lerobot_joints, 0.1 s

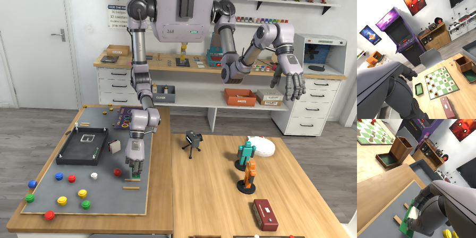R joints 3 -2 81 -14 -52 7, 479 -288 973, -9 -13 -99, 99 -9 -8, 25, tips 15 26 124, 22 66 125, 5 66 125, -12 42 56, -28 39 51. L joints 40 -3 105 -3 -108 -1, 589 256 1362, 0 0 -100, -100 0 0, 96, tips 15 12 123, 26 -105 124, 5 -106 125, -16 -106 122, -40 -102 103. Torso joints 747. Base. Camera 1367 -394 1723, -83 26 -48, 26 96 7
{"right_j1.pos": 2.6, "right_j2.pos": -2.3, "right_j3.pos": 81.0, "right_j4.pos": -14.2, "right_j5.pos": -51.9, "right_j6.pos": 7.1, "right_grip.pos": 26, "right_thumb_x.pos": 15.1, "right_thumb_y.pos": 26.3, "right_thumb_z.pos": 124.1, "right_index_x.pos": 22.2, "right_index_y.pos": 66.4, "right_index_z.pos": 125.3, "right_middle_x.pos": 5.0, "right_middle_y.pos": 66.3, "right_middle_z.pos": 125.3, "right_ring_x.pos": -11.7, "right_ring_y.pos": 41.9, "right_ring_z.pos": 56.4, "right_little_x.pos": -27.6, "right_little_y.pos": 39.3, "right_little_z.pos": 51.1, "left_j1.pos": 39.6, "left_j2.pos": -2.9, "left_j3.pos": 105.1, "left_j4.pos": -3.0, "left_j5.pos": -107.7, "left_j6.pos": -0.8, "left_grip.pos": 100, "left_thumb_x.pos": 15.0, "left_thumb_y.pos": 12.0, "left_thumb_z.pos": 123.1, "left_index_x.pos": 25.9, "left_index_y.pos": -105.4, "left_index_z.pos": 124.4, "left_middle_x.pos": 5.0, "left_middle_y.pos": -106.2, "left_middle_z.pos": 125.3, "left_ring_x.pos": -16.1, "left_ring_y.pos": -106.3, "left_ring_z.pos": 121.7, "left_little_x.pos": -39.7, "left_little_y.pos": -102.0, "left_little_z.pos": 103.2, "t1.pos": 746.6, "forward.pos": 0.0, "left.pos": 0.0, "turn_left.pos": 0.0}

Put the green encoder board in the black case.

{"right_j1.pos": 2.4, "right_j2.pos": -2.2, "right_j3.pos": 81.2, "right_j4.pos": -14.2, "right_j5.pos": -52.0, "right_j6.pos": 7.0, "right_grip.pos": 10, "right_thumb_x.pos": 16.1, "right_thumb_y.pos": 42.1, "right_thumb_z.pos": 119.3, "right_index_x.pos": 21.2, "right_index_y.pos": 57.8, "right_index_z.pos": 123.1, "right_middle_x.pos": 5.0, "right_middle_y.pos": 58.6, "right_middle_z.pos": 121.9, "right_ring_x.pos": -11.5, "right_ring_y.pos": 41.5, "right_ring_z.pos": 56.6, "right_little_x.pos": -27.2, "right_little_y.pos": 39.0, "right_little_z.pos": 51.8, "left_j1.pos": 39.4, "left_j2.pos": -3.1, "left_j3.pos": 105.3, "left_j4.pos": -3.2, "left_j5.pos": -107.7, "left_j6.pos": -0.8, "left_grip.pos": 100, "left_thumb_x.pos": 15.0, "left_thumb_y.pos": 12.0, "left_thumb_z.pos": 123.1, "left_index_x.pos": 25.9, "left_index_y.pos": -105.4, "left_index_z.pos": 124.4, "left_middle_x.pos": 5.0, "left_middle_y.pos": -106.2, "left_middle_z.pos": 125.3, "left_ring_x.pos": -16.1, "left_ring_y.pos": -106.3, "left_ring_z.pos": 121.7, "left_little_x.pos": -39.7, "left_little_y.pos": -102.0, "left_little_z.pos": 103.2, "t1.pos": 746.6, "forward.pos": -2.0, "left.pos": -2.4, "turn_left.pos": 0.3}
